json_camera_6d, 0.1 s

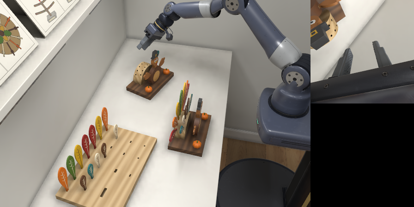R -63 -274 1554, -65 66 38, -42 10 -90, 44. Base. Camera 1096, 0 -74 -68
{"arm": {"position": [-0.063, -0.274, 1.554], "rotation": [0.633, 0.743, -0.216, -0.423, 0.099, -0.900], "gripper": 0.044}, "base": [0.000, 0.000, 0.000]}

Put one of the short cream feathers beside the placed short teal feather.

{"arm": {"position": [-0.080, -0.234, 1.521], "rotation": [0.677, 0.714, -0.179, -0.424, 0.180, -0.888], "gripper": 0.044}, "base": [0.000, 0.000, 0.000]}
